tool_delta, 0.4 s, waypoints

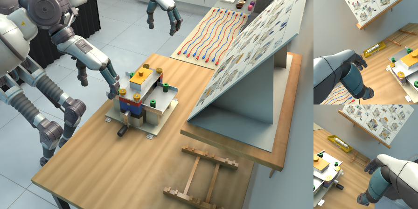R -177 513 630, 0 100 0, 89 0 -46, 86, tips 21 5 153, 34 111 155, 9 112 154. L 27 517 1032, -1 100 0, -90 -1 44, 80, tips 22 -9 153, 34 -110 154, 9 -109 154. Base. Camera 1607, 1 68 73, 100 -1 0

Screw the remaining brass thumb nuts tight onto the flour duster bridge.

R500500500500500500499t500500500i500500500m500500500 L493500495500500500508t500505500i500498500m500497500 B500500500
